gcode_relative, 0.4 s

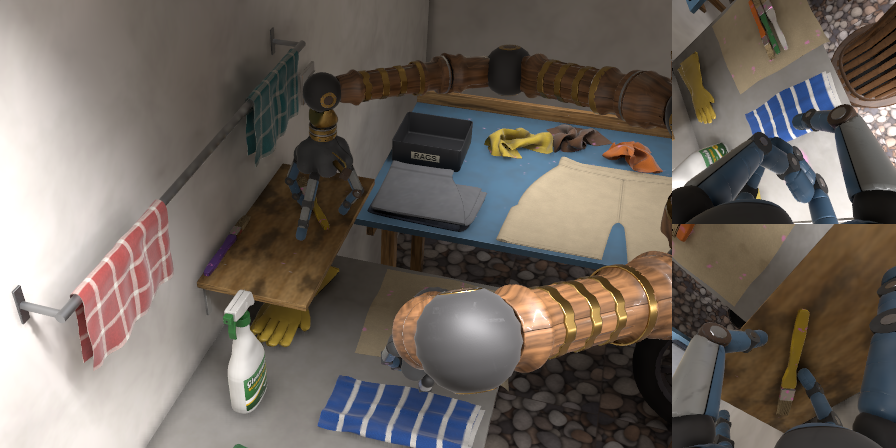R 813 -251 1129, 1 0 -100, 100 0 1, 70, tips 0 -45 177, 146 0 157, 0 44 177, -146 0 157. L 487 141 1099, 14 -45 -88, -95 -30 0, 38, tips 0 30 175, -27 0 110, 0 -27 179, 12 0 139. Base. Camera 279 1205 2206, 27 -76 -59, -95 -32 -1

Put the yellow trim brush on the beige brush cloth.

T1 G91 G1 X5.2 Y-2.5 Z-0.1 A0.0 B0.1 C5.6 S50.6
T1 M100 (thumb) 0.0 11.6 -13.4
T1 M100 (middle) 0.0 -12.4 -14.3
T2 G91 G1 X0.0 Y0.0 Z0.0 A0.0 B0.0 C0.0 S37.8
